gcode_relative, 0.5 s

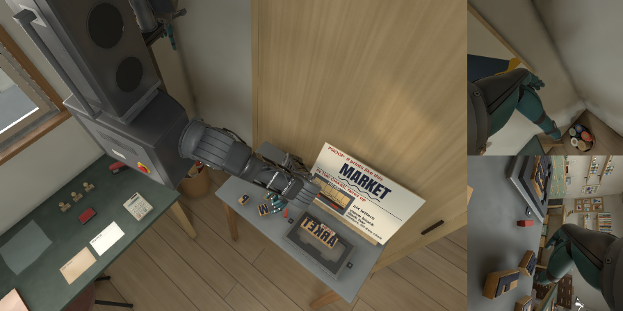R 190 -377 62, -54 51 -67, -69 -72 0, 43, tips 15 7 124, 15 86 125, 6 44 74, -10 40 66. L 496 301 526, 1 -1 -100, -49 -87 0, 96, tips 15 12 123, 21 -106 124, 4 -106 125, -13 -107 122. Base. Camera -300 -553 1300, 44 32 -84, 50 -86 -6

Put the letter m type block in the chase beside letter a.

T1 G91 G1 X-19.0 Y17.4 Z-34.0 A0.0 B0.0 C-0.5 S31.8
T1 M100 (thumb) 0.0 9.2 0.0
T1 M100 (index) -0.7 -10.3 0.0
